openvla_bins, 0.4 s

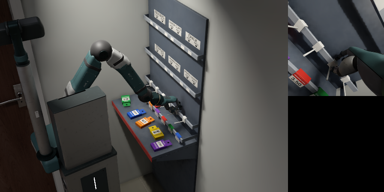R 171 89 1929, 37 77 52, 83 -53 19, 6, tips 18 43 123, 21 86 126, 6 43 74. Base. Camera 1287, -3 -82 -57

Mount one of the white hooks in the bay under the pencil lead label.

128 128 128 128 128 128 0 130 139 122 128 120 128 128 128 128 128 128 128
